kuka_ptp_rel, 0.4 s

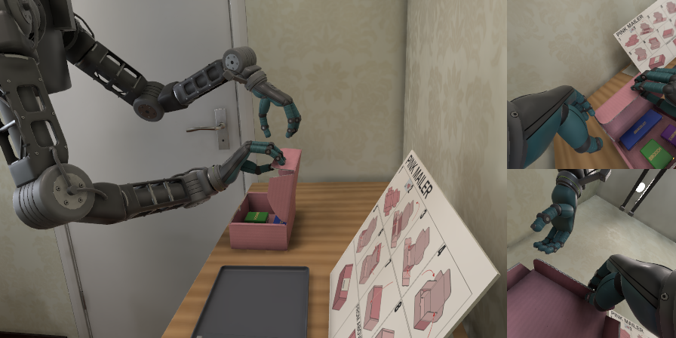R joints 8 21 -50 88 -100 -71 113, 551 -151 1016, 93 -28 -24, 23 -8 97, 0, tips 16 42 122, 20 54 125, 4 55 123, -13 55 122. L joints 40 12 -42 90 33 -74 11, 589 -14 1059, -2 -6 -100, -82 57 -2, 44, tips 14 -18 124, 21 -76 125, 4 -77 125, -12 -77 122. Torso joints 657. Base. Camera 305 -1058 1283, 19 94 -28, 97 -22 -7

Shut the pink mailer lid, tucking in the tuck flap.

L: PTP_REL {A1 8.63, A2 -11.14, A3 -7.29, A4 -13.90, A5 -7.37, A6 -3.02, A7 13.57}
L: GRIP(44.5)
